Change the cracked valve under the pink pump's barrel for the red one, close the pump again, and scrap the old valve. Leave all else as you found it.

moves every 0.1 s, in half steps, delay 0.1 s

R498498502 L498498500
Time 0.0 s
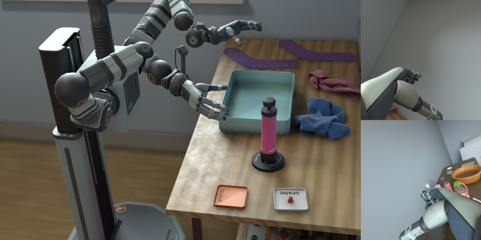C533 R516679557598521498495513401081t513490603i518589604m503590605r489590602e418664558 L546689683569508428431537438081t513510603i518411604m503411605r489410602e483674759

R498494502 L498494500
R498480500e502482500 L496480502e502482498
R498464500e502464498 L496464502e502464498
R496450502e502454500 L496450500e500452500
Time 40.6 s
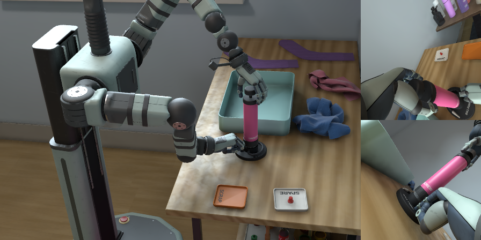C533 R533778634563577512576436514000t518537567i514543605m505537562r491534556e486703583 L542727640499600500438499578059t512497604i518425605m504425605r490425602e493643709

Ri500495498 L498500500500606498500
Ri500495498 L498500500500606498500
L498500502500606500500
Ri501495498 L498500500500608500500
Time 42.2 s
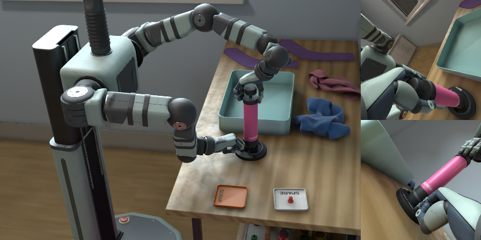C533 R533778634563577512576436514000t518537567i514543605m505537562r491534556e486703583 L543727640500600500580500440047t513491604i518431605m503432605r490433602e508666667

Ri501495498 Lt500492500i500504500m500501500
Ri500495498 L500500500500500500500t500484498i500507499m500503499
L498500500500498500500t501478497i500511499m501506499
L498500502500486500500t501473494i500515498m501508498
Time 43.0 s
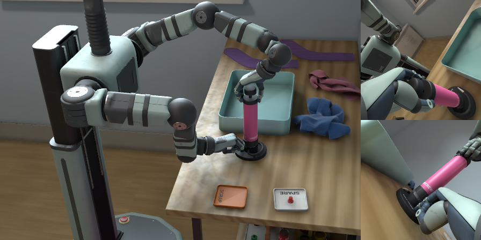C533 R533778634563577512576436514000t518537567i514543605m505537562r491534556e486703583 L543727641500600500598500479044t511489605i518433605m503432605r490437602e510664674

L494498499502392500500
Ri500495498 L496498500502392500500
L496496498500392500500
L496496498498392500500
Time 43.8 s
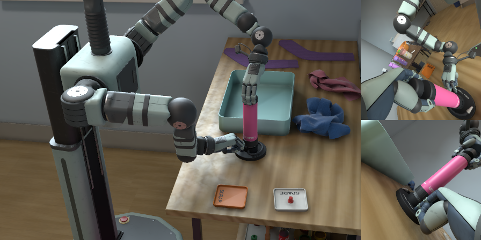C533 R533778634563577512576436514000t518537567i514542605m505537562r491534556e486703583 L542727640500600500519500598044t512489605i518433605m503432605r490438602e501650708

L500496496500394500500
L500496496500392500500
L502496496500392500500
Ri500497498 L502496496500392500500
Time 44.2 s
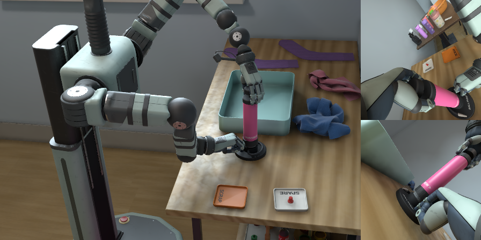C533 R533778634563577512576436514000t518537567i514542605m505537562r491534556e486703583 L542727640499600500444499583044t512489605i518433605m503432605r490438602e494644711

Ri500497498 L502498496500392500500
Ri500497498 L502498496500392500500
Ri500497498 L502500498500396500500
R496512500i500497498 L504500498500406500500e487496394
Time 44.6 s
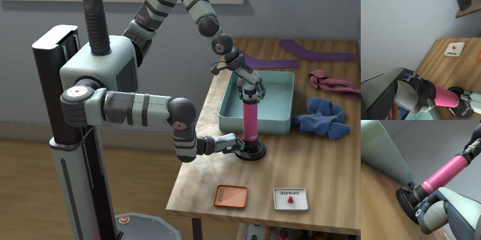C533 R533778634563577512576436514000t518537567i514543605m505537562r491534556e486703583 L543726640500600500401500512044t513489605i518433605m503432605r490438602e488636691

Ri500497498 L502500498500420500500
Ri500497498 L500498500500452500500
Ri500497498 L500496502
Ri500497498
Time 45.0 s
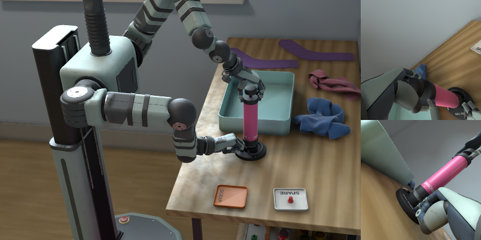C533 R533778634563577512576436514000t518537567i514543605m505537562r491534556e486703583 L543726640500600500402500483044t513489605i518433605m503432605r490438602e487637679

Ri500497498 L500494502
Ri500497498
Ri500497498
Ri500497498
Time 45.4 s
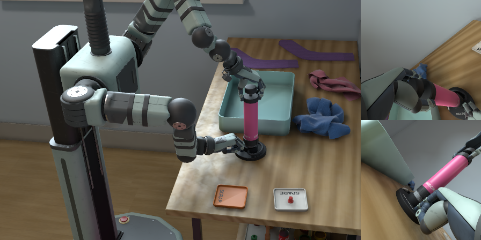C533 R533778634563577512576436514000t518537567i514543605m505537562r491534556e486703583 L543725640500600500401500483044t513489605i518433605m503432605r490438602e487636679

Ri500497498
Ri500497498
Ri500497498 L500498500
L500492500
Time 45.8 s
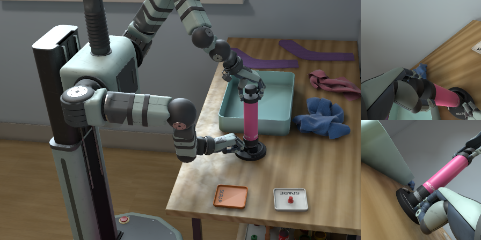C533 R533778634563577512576436514000t518537567i514543605m505537562r491534556e486703583 L543725640500600500401500483044t513489605i518433605m503432605r490438602e487636679

L500480502
L500466502
L502454500500502500500t504470492i498517497m501510498
L506452501500506500500
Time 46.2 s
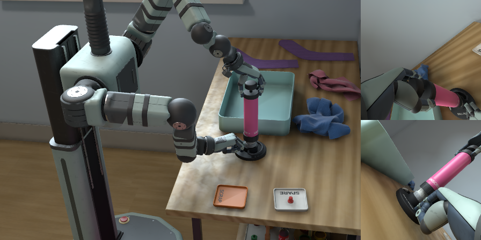C533 R533778634563577512576436514000t518537567i514543605m505537562r491534556e486703583 L543719640500600500401500483044t513489605i518433605m503432605r490438602e484634681

Ri500497498 L516464503500516500500
Ri500497498 L526482506500526500500
Ri500497498 L536492507500534500500
L538498507500536500500t501471493
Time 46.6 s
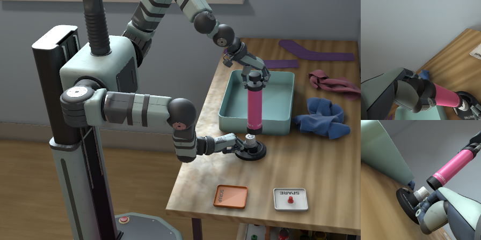C533 R533778634563577512576436514000t518537567i514543605m505537562r491534556e486703583 L548714641500600500400500501044t515488605i517432605m503432605r490438602e484634687

L538502507500536498500
L536504505500536498500
L536512505500538500500
L536520507498538500500t500471493m502510498
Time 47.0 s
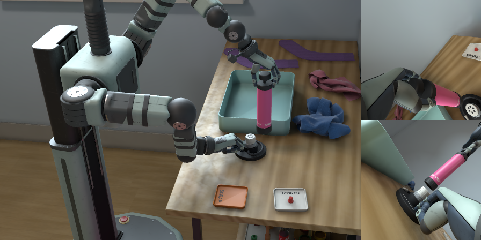C533 R533778634563577512576436514000t518537567i514543605m505537562r491534556e486703583 L557716642500600500405500531044t514488605i517432605m503432605r490438602e490637695

Ri500497498 L534528507498538500500
L534530507500538500500
L532532507500536500500
L532532505500536498500
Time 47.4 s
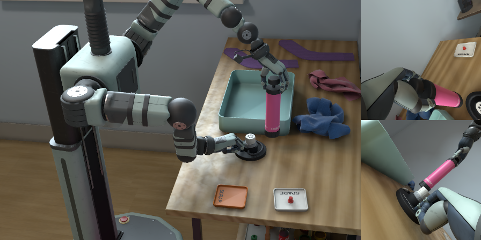C533 R533778634563577512576436514000t518537567i514543605m505537562r491534556e486703583 L563722644500600500415500553044t513488605i517432605m504432606r490438602e497643701

Ri500497498 L528534506500532498500
Ri500497498 L522536504500526500500
Ri500497498 L512540503500516500500
Ri500497498 L504540500
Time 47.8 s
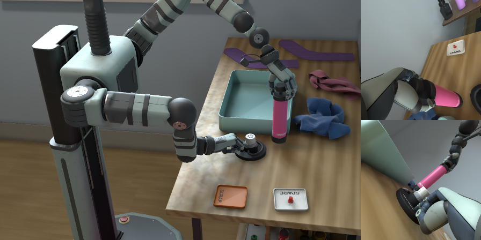C533 R533778634563577512576436514000t518537567i514543605m505537562r491534556e486703583 L568730645500600500427500568044t513488605i517432605m504432606r490438602e502650702

Ri500497498 L500532498
Ri500497498 L498522498
Ri500497498 L498510500
Ri500497498 L498506500t500478495i499514498m501508498
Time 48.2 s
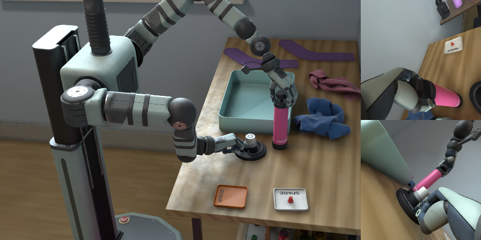C533 R533778634563577512576436514000t518537567i514543605m505537562r491534556e486703583 L569736645500600500427500568044t513488605i517432605m504432606r490438602e504652702

Ri500497498 Lt500492499i500505499m500503499
Ri500497498 Lt500501500i500499500m500499500
Ri500497498 L498496500500498500500r500499500
Ri500497498 Li500499500m500499500r500498500
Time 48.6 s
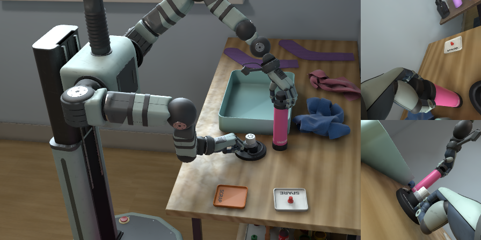C533 R533778634563577512576436514000t518537567i514543605m505537562r491534556e486703583 L568736645500600500426500568048t513491605i518431605m504430606r490437602e504652702

Ri500497498 L500492498t501500500i500499500m500499500
Ri500497498 L500486498t500503500i500496500m500496500r500495500
Ri500497498 L498472500t500508500i500492500m500493500r500489500
Ri500498498 L498458500500502500500t500504500i500497500m500497500r500493500
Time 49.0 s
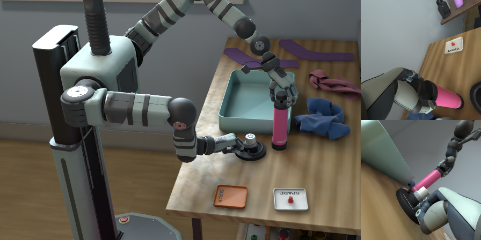C533 R533778634563577512576436514000t518537567i514543605m505537562r491534556e486703583 L568732645500600500427500568057t513495605i518425606m504425606r490430602e503651702

L500444500t500504500i500496500m500496500r500492500e485484509
L500438500t500503500i500496500m500496500r500494500
L500450500t500506500i500492500m500493500r500492500
L498472500i500495500r500494500
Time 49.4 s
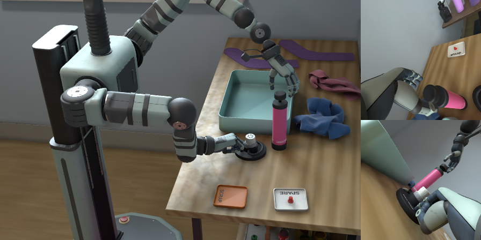C533 R533778634563577512576436514000t518537567i514543605m505537562r491534556e486703583 L568722645500600500427500568065t513499605i518421606m503421606r490423602e500647703

Ri500497498 L498490498m500498500
Ri500497498 L500496498i500501500
hold
Li500501500
hold
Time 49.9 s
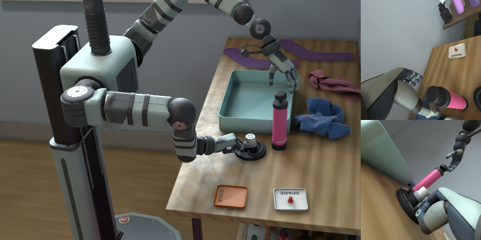C533 R533778634563577512576436514000t518537567i514543605m505537562r491534556e486703583 L568720645500600500427500568071t513502605i518419606m503419606r490419602e499647703

hold
hold
hold
L500500498
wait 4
Lt500502500i501497500m500499500r500506500
Lt500505500i501494500m501496500r500525494
Ri501497498 Lt500507499i502493499m501493500r501543475
Lt500506499i502495499m502492500r502538460
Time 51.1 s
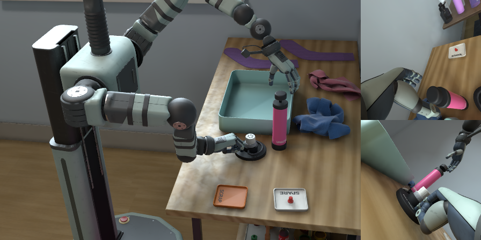C533 R533778634563577512576436514000t518537567i514543605m505537562r491534556e486703583 L569720644500600500427500568077t513506605i518415605m504417606r490435600e499647703

Lm501495499r502522460
Ri500497498
Ri500497498
Ri500497498
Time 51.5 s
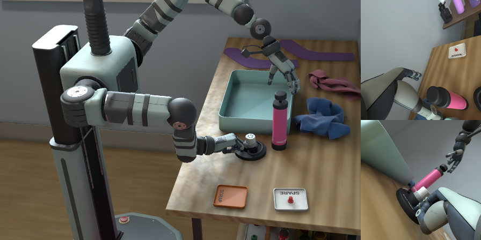C533 R533778634563577512576436514000t518537567i514543605m505537562r491534556e486703583 L569720644500600500427500568081t513510603i520411604m505411605r492466557e499647703

L496500500500502500500t500493501i500503501m500504500r500500499
L492500499t500489501i500507501m500507500
L476498498500506500500t500487501i500510501m500510500
L450498494500514500500t500488500i500511500m500511500
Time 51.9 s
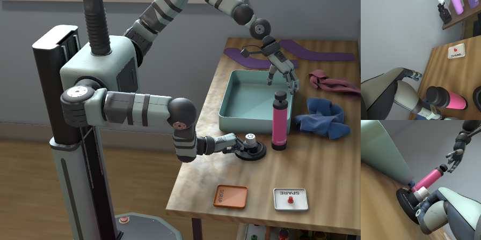C533 R533778634563577512576436514000t518537567i514543605m505537562r491534556e486703583 L566720644500600500429500570070t513500605i520418606m505417605r492466556e498646704

L430504492498522500500t499489500i500510499m500511500
L420514491498528500500t499495500i500510500m500511501
Ri501497498 L428534492498530500500t500496500i500504500m500505500
Ri501497498 L446560493498530500500t500498500i500504500m500505500
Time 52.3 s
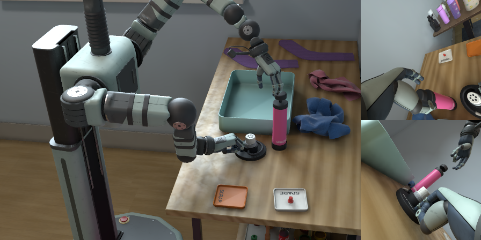C533 R533778634563577512576436514000t518537567i514543605m505537562r491534556e486703583 L551724642501600499443501582049t512492605i520430605m505430605r492466556e495644710

Ri501496498 L464582495498530500500t501491500m500501500r500500499
Ri500496498 L474598496498530500500t500499500i500501500m500501500
L480598496498528500500t500495500i500503500m500503500
L482596498498528500500t500503500i500501500m500501500
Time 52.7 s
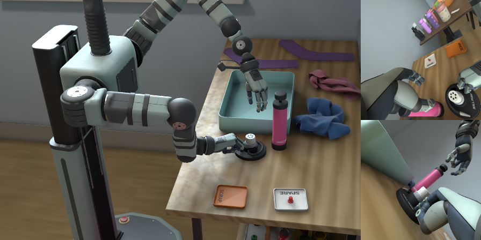C533 R533778634563577512576436514000t518537567i514543605m505537562r491534556e486703583 L546740641500600498460502592043t513487605i520431605m505431605r492466555e503653710

L486582499498522498500r500500501e539556495
L490566499498514498500t500503500
L494540497
L496520498500502500500
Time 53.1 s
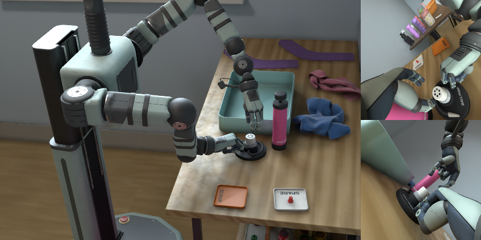C533 R533778634563577512576436514000t518537567i514543605m505537562r491534556e486703583 L543757641501600496473504596044t513489605i520432605m505432605r492466556e509662709

Ri500497498
hold
hold
hold
L498504500500502500500
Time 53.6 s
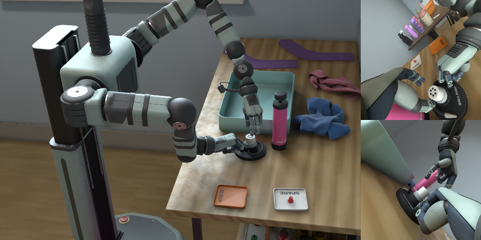C533 R533778634563577512576436514000t518537567i514543605m505537562r491534556e486703583 L543758641501600496474504596045t513489605i520432605m505432605r492466556e509662708

L498508500
L498518498
L496528496500502500500t500498500i500502500m500502500
L496532498t500495500i500505500m500505500
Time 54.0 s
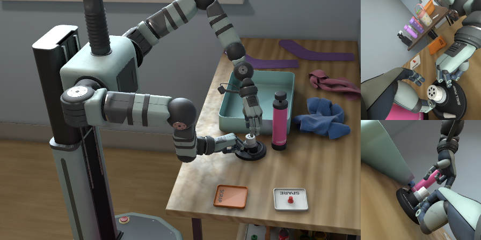C533 R533778634563577512576436514000t518537567i514543605m505537562r491534556e486703583 L542762641501600497475504597044t513489605i520432605m505432605r492466556e511665707

L498530498500502500500
L498522500t500495500i500505500m500505500
L498512500t500496500i500505500m500505500
Lt500496500i500505500m500505500
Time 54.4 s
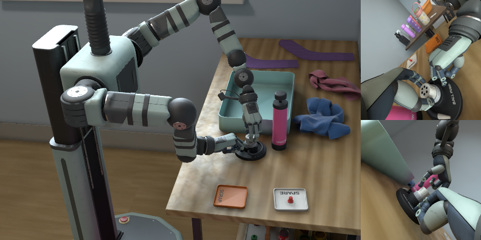C533 R533778634563577512576436514000t518537567i514543605m505537562r491534556e486703583 L542766641501600497476503597033t513484605i520439605m505438605r492466556e512668706

L500500500500498500500t500496500i500505500m500505500
R496514500 Lt500495500i500501500m501500500
R496516500 L498500500500498500500t501486497i499507499m500507498r500500499
L500500500500498500500t502472490i498514496m500514494r500500497
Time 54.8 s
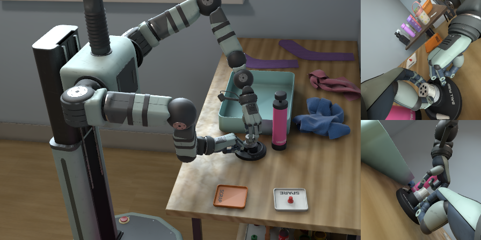C533 R533779634563577512576436514000t518537567i514543605m505537562r491534556e486703584 L542766641501600497475503597029t513482605i520441606m505440606r492466556e513668706

Ri501497498 L500500500500498500500t504462482i497520493m499520491
Ri501497498 L500498498
Ri501496498 L500494498t504463482i497521492m499521491r500500498
L500490498r500500498
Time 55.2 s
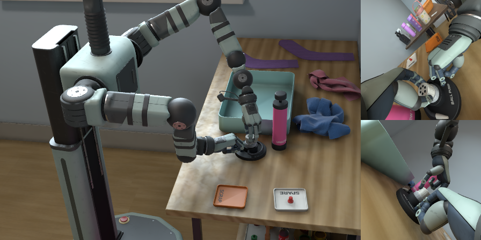C533 R533779634563577512576436514000t518537567i514543605m505537562r491534556e486703584 L542767641501600497474503596025t513479604i519442605m505441605r492466553e512668706

L502484498r500500498
L502478498
R496514500i500496498 L498476500r500500498
R496508500i500496498 L498472502
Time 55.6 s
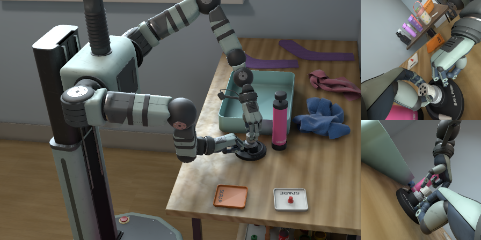C533 R533779634563577512576436514000t518537567i514543605m505537562r491534556e486703584 L542763640501600496474504596025t513479604i518442605m505442605r492466551e511665707

R498500500 L500462502
R494480497i501496498 L500466502i499521493r500499498
R488462495500500504500i500497498 L496478500
R473448490497502512500i500499499 L494488499
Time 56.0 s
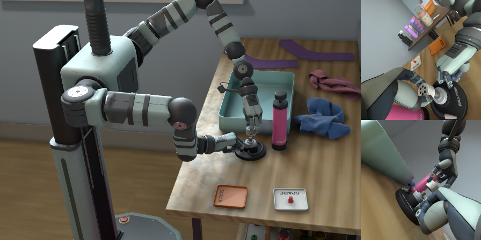C533 R532775634561578512577438515000t518537567i515538604m505537562r491534556e485700581 L543757641501600496474504596025t513479604i520442605m506442605r492465548e509661708

R457446484496500522500i500502501
R459456484496500522500 Li497520493r500499499
R473470486499500514500i499503501 L498500498
R489486491499498506500
